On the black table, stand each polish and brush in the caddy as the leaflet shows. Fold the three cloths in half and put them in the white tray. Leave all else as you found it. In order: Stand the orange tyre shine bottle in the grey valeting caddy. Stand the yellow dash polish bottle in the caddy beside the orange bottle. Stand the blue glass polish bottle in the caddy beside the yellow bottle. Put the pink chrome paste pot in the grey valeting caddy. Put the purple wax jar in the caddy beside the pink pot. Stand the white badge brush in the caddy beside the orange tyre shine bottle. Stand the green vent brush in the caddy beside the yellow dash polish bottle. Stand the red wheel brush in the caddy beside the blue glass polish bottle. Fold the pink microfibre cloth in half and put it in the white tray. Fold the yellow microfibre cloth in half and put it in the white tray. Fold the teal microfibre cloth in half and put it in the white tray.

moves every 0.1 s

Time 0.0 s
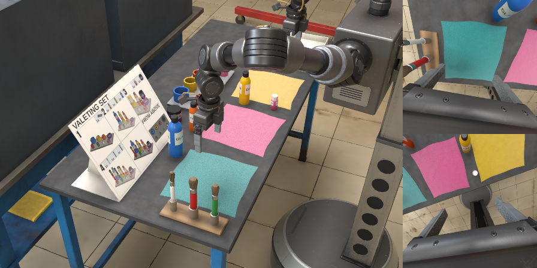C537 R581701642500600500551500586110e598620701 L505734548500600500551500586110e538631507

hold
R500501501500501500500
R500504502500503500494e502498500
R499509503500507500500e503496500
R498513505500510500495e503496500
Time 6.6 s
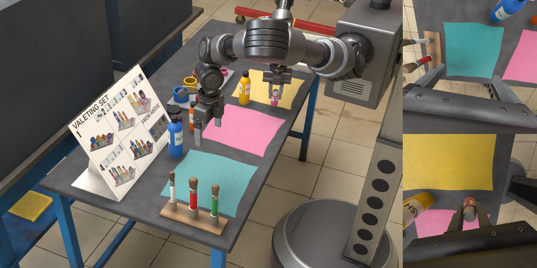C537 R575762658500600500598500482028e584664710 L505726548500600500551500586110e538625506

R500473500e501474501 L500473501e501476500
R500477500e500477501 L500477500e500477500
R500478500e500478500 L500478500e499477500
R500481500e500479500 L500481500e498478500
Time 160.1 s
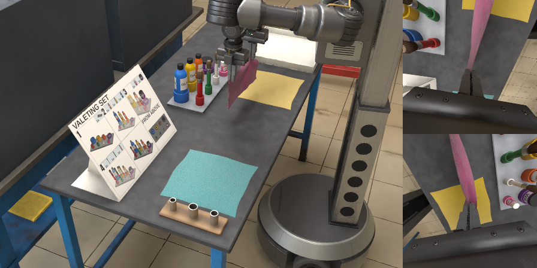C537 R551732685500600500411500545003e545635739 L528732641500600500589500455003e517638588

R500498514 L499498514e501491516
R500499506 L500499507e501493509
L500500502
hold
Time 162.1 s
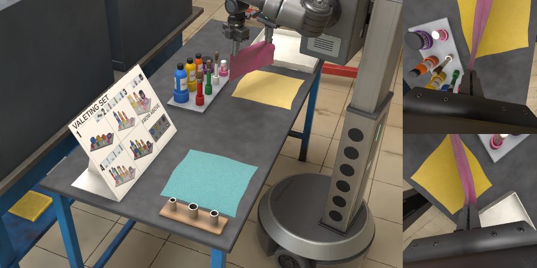C537 R574731724500600500438500578003e589635773 L535731693500600500562500422003e503635645

B500500420
B500500418
R501500500 B500500417
B500500418
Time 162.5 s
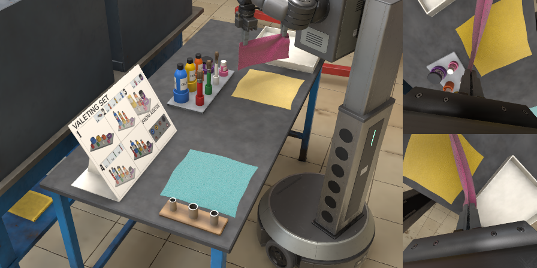C537 R593731738500600500459500591003e620635782 L548731718500600500541500409003e505635679

B500500421
B500500422
B500500426
B500500431
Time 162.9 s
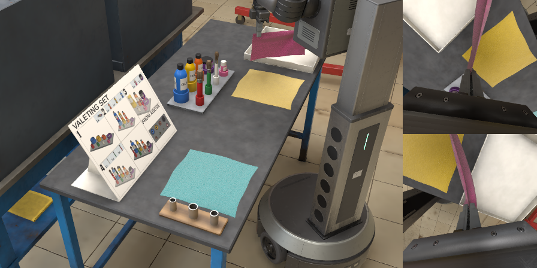C537 R613731746500600500481500598003e650635783 L565731737500600500519500402003e515635710

B500500436
B500500442
R499500499 B500500449
B500500456
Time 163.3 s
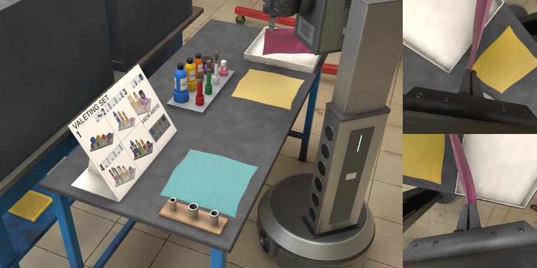C537 R629731750500600500498500600003e672635780 L580731749500600500502500400003e526635731

B500500464
L499500499 B500500473
B500500482
R499499500500499500500 B500500490
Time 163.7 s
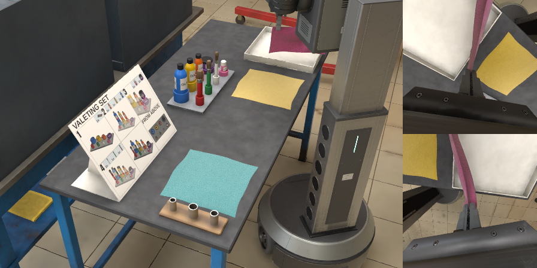C537 R636731750500600500505500600003e683635776 L587731753500600500495500400003e534635741

L498500499
hold
hold
hold
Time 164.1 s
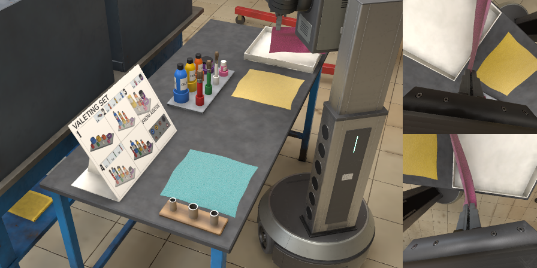C537 R636731750500600500505500600003e684635776 L586731753500600500495500400003e534635741

hold
hold
hold
hold
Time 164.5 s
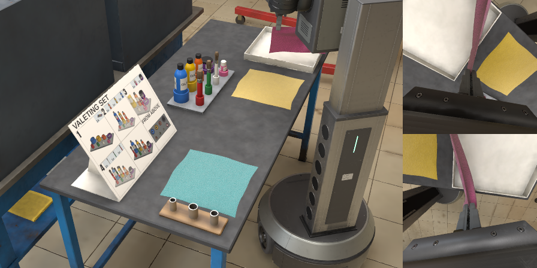C537 R636731750500600500505500600003e684635776 L587731753500600500495500400003e534635741

R500500503501501500500 L500500505501501500500
R501500508502502500500 L501500511
R502501516503503500500 L502500520502503500500
R503501523504504500500 L503501528504504500500
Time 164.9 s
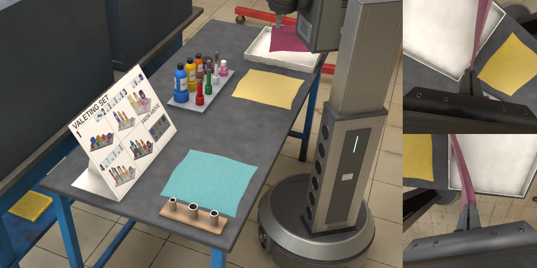C537 R637731754500600503508497600003e685635776 L587731758500600502492502400003e534635742

R503502528504505500500 L504501536505505499500
R503501530505505499500 L504501540506505499500
R503501532506506499500 L504501542506506499500
R503501532506506499500 L504501542506506499500e512501505
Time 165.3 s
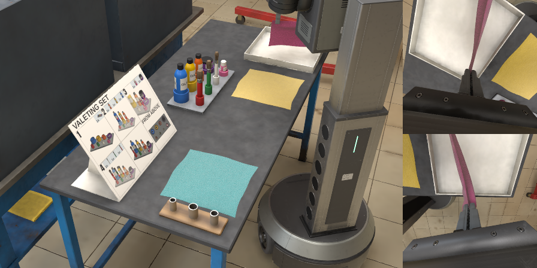C537 R638732766502600510515490598003e687635777 L589732774502600509485509402003e537637743

R503501532506506499500 L504501541506506499500
R503501532506505499500 L505500542507505499500
R502501532506505499500e498497499 L505501541506505499500
R502501531505506499500 L505501541506506499500
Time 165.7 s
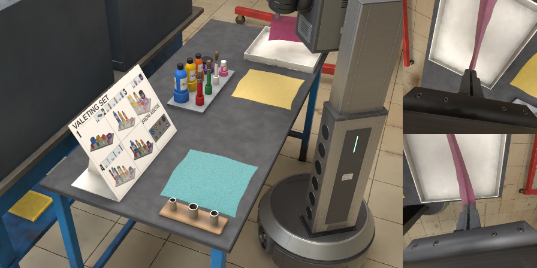C537 R639732779504599517522483596002e688635777 L590732790504599516478517404003e542638745

R502501531505506499500 L504501541506506499500
R502501532506506498500 L505501542506506499500
R502502532506505498500 L505501541506505498500
R502501532506505498500 L506501541506505498500
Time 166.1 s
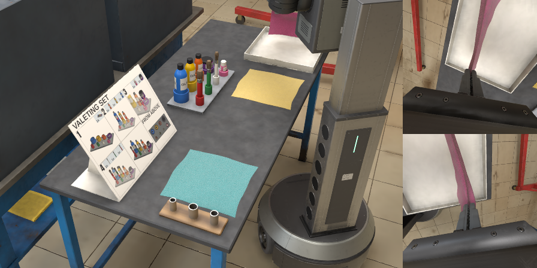C537 R640733791508597523529476593002e687636777 L592733806507597523471524407003e548641748

R502501532506506499500 L505501541506506498500
R502501531506506499500 L505501540506506499500
R502501529505505498500 L505501538506505498500e521508505
R501500526504504498500 L505501534505504498500
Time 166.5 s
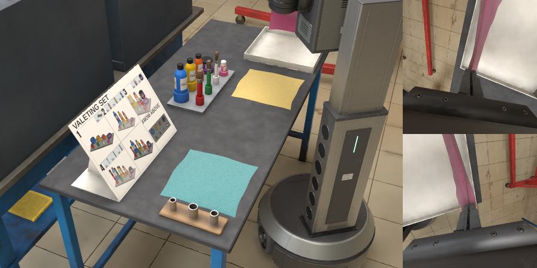C537 R640734803512595529535469588002e684637777 L594734822511595529465531412003e556645750

R501500520503503499500 L503500526504504499500
R501500513503503499500 L502500517503503499500
R500500506 L502499509
hold
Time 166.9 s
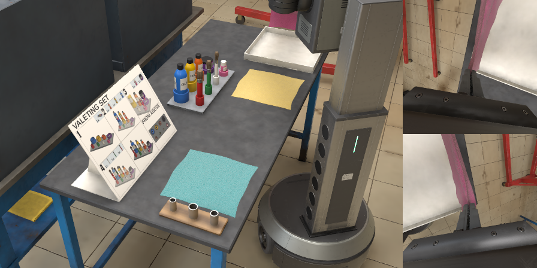C537 R640734808514594531537466586002e682639776 L595734828514594532463534414003e562648751

R500500500
L500500499
hold
hold
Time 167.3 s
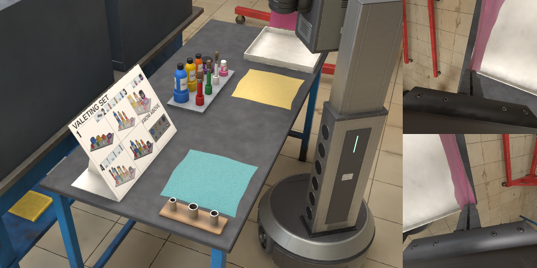C537 R640734808514594532537466586002e682639776 L595734828514594532463534414003e562648751

hold
hold
hold
hold
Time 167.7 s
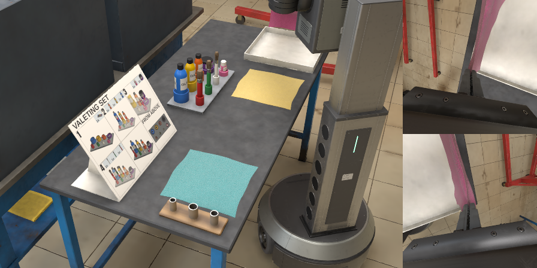C537 R640734808514594532537466586002e682639776 L595734828514594532463534414003e562648751

hold
hold
hold
hold
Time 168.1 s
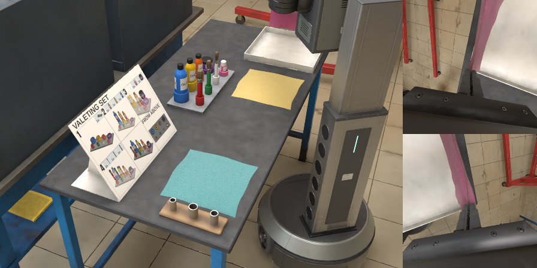C537 R640734808514594532537466586002e682639776 L595734828514594532463534414003e562648751

hold
hold
hold
hold
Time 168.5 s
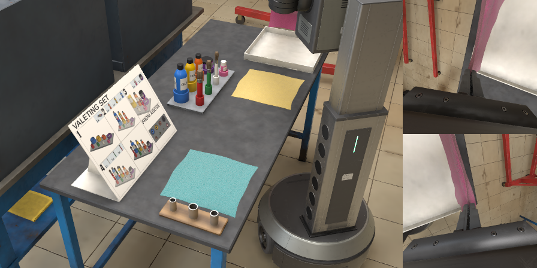C537 R640734808514594532537466586002e682639776 L595734828514594532463534414003e562648751

hold
hold
R500502500 L500503500
R499505499 L499506499
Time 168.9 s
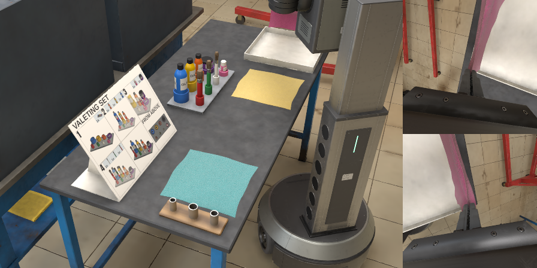C537 R640734808514594532537466586002e682639776 L595734828514594532463534414003e562648751

R499511499e497504500 L499512499
R499515499 L499516499
R499519497 L499519497
R498521495 L498521495
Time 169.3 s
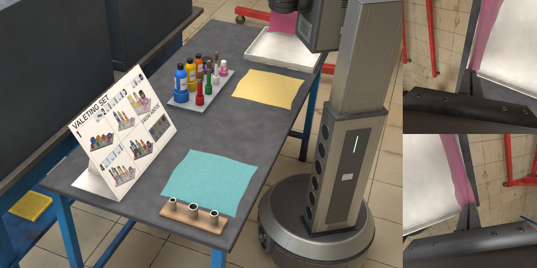C537 R640741807514594532537466586002e681642777 L594741827514594532463534414003e562652752

R497520492 L497520492
R495518489501500500500 L495519489501499500500
R494517486 L494516487
R493516484502500500500 L494515485502500499500
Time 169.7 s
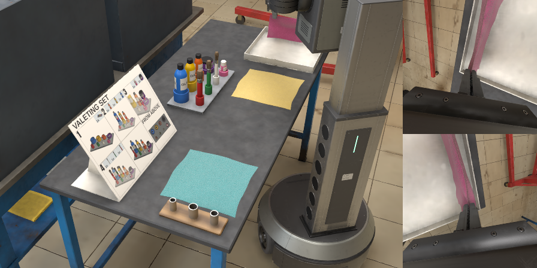C537 R638748803514594532537465586002e678648777 L593748823513594533463535414003e557656751

R493515484502500499500 L493515484
R493515485502500499500 L493516484502500499500
R494515485502500499500 L494515485502500499500
R495515485502500499500 L494515485502500499500
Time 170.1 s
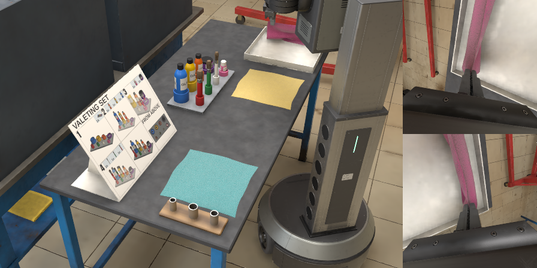C537 R636754797515592535537462585002e674653776 L590754817514593535464538415003e549659749

R494515484502500499500 L494514485502501499500
R493515484502500499500 L494515484502501499500
R493515485502500499500e485511495 L493515484502500499500
R493515485502500499500e484511494 L493515485502500498500
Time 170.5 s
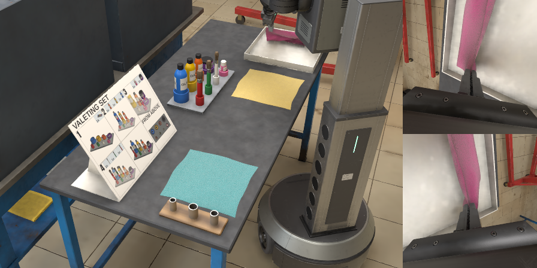C537 R633760791516591537536459584002e668658774 L588760811516591538464541416003e542662747

R494515485502500499500e483511493 L493515485502500499500
R494515484503500499500e484512493 L493515485503500499500
R493514484e486515493 L494514485
R494514484502500499500e486515492 L493515484502500499500e487507494
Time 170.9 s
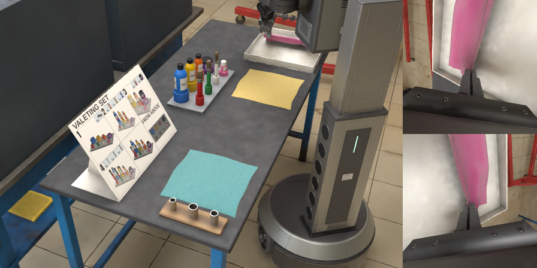C537 R630766785517590540536456583002e662663771 L585766805517590540465544417003e536666744

R493514484502500499500 L494515484502500499500
R494514485502500499500 L493514484502500499500
R493513485 L493513484
R494511486501500500500 L494511486501500499500e486512491
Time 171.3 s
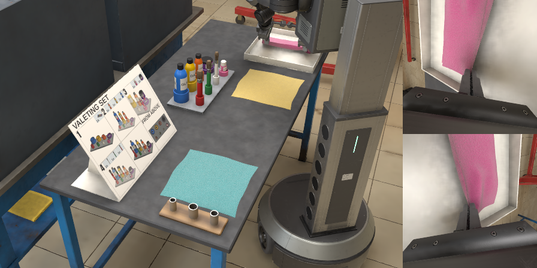C537 R628771779518589542535454582002e656668768 L582771799518589542465546418003e531669742

R496508488 L496508489e487512491
R497505492 L497504493501500500500e491512493
L499502496
R500501499
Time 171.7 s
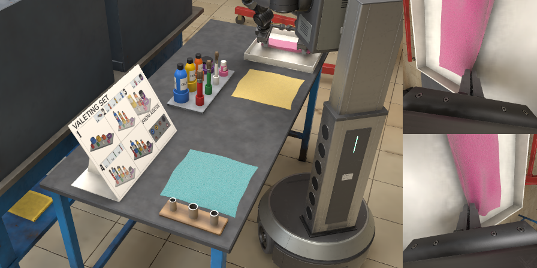C537 R626773777518589543535454581002e654671766 L581773796518588543465547419003e527673739

hold
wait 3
R500500500500500500523 L500500500500500500524
hold
hold
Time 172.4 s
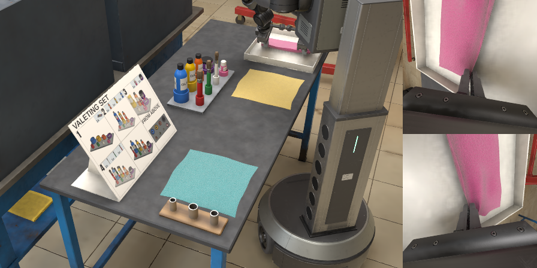C537 R627773777518589543535454581004e654671766 L581773796518589543465547419012e527673739

hold
hold
hold
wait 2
R499498497 L499497497
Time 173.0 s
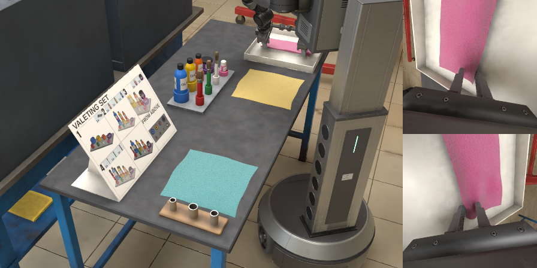C537 R627773777518589543535454581025e654671766 L581773796518588543465547419027e527673739

R498495494500500499500 L497494494
R496489491499500500500 L496488491498500500500
R495483489497500501500 L496483490497500501500
R496478491495500502500 L496478491495500502500
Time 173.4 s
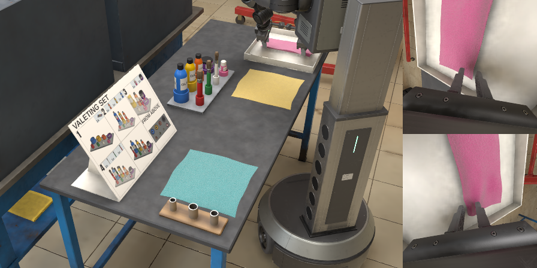C537 R625769774518589541535455582025e653668766 L580769793518589541465545418027e525669738

R498476493493500503500e511476509 L497476493493500503500
R499474495492500504500e512470509 L498475495491500504500
R498475495492500504500e511467508 L499475495491500504500
R498476495492500503500e512471506 L499476495492500504500e506486504
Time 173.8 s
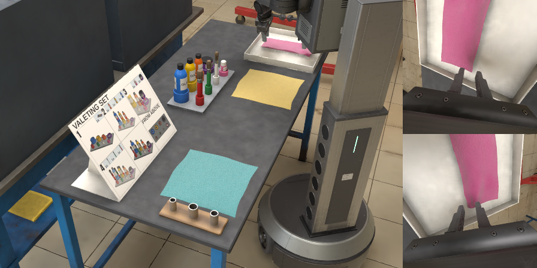C537 R625761771514593534537464586025e657658770 L579761791514593533463536414027e526660740

R498479495493500502500 L498478495493500503500e509478506
R499484497494500502500 L498484496494500502500
R499489498496500502500 L499488498496500502500
R500495499
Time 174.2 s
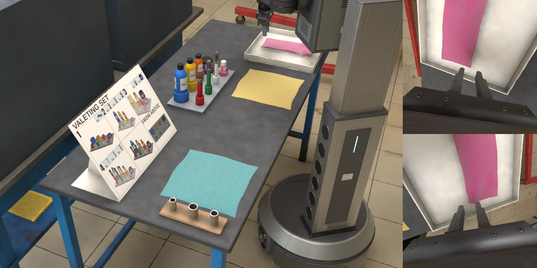C537 R624753770511596525538473589025e661651771 L578753789511596524462527411027e529653741

hold
L499500500
hold
hold
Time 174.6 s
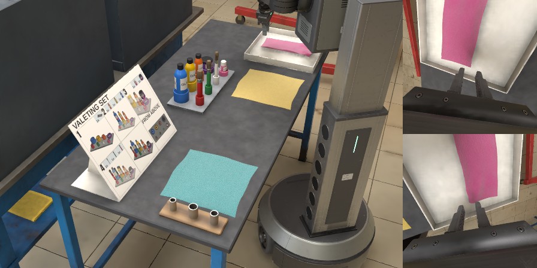C537 R624752770510596524538473589025e662651772 L578752789510597524462526411027e529653741

R503500498499499500534 L502500495499499500534
R506500495498497501500 L503500489499497500500
R510501491497493501500 L505501480498493500500
R513502488497490501500 L507502472497490501500
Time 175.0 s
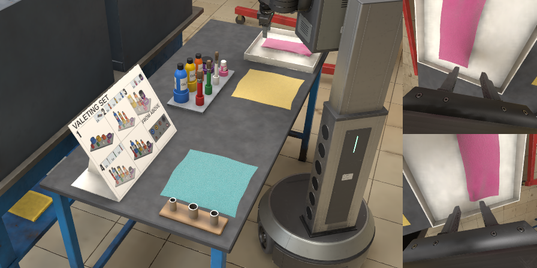C537 R626753768509597523534476591051e664651773 L579753785509597523466525409056e528653741

R516502486496487501500 L509502464496488501500
R517502484496486501500 L510502460496486501500e507499504
R517502484496486501500 L511502459496485501500e509500505
R516502483495486501500 L512502459495485501500e512501506
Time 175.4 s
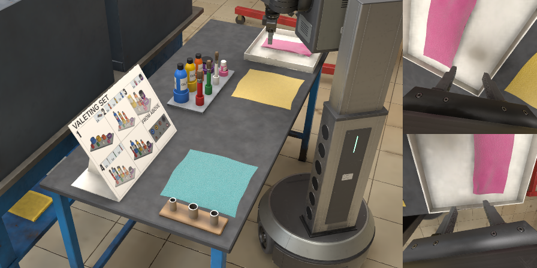C537 R632753762504598519517481597059e671651775 L583753771504598519483520403061e530653742

R515502483495485501500 L512502459495486501500
R514502484495485500500 L513502459495486500500
R514502484495486500500 L514502459495486500500
R513503483495486500500 L514503458494485500500
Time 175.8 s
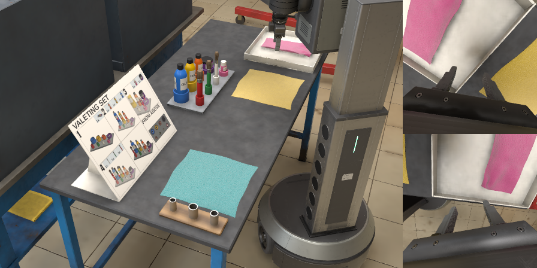C537 R638754756500599513498487599059e678652777 L588754754500599513502513401061e535655744

R513503483495485499500 L514503458494485500500
R512502483495485499500e507501502 L515503458495485499500e520505508
R512502484495485499500e506500501 L516502458495485499500
R511502484495486499500 L516502458495485499500
